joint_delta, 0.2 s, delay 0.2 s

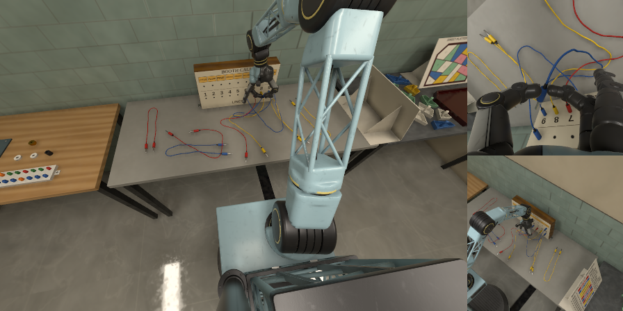R joints 10 31 11 96 -19 61 -54, 718 -70 182, -10 -19 -98, 41 88 -21, 8, tips 0 -18 157, 30 99 175, 0 13 159, -30 98 175. Torso joints 494. Base. Camera 8 193 781, 52 -8 -85, -14 -99 0

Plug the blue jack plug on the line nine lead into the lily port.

R532528537478396451244492t500511494i500501500m500482490r500500500 B500500500
